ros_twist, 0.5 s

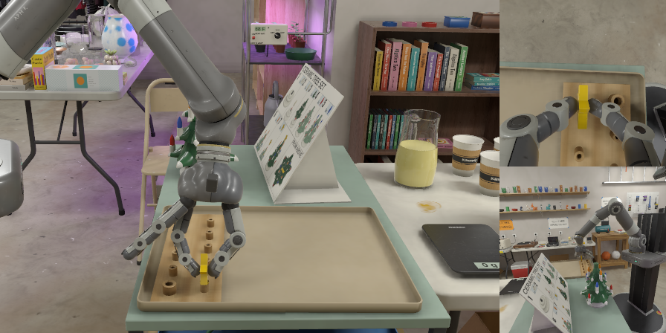R 444 -372 60, -21 -36 -91, -92 38 7, 9, tips 0 -18 176, 30 125 157, 0 14 179, -30 125 157. Base. Camera 193 -1164 555, 36 86 -36, 93 -38 2

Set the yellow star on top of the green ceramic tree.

twist: {linear: {x: 0.001, y: 0.001, z: 0.027}, angular: {x: 0.00, y: 0.00, z: 0.01}}
gripper: {position: 0.000}
thumb: {thumb_x: 0.000, thumb_y: 0.009, thumb_z: -0.005}
index: {index_x: 0.000, index_y: -0.022, index_z: 0.018}
middle: {middle_x: 0.000, middle_y: -0.020, middle_z: -0.010}
ring: {ring_x: 0.000, ring_y: -0.024, ring_z: 0.017}
cmd_vel: {linear: {x: 0.000, y: 0.000}, angular: {z: 0.000}}
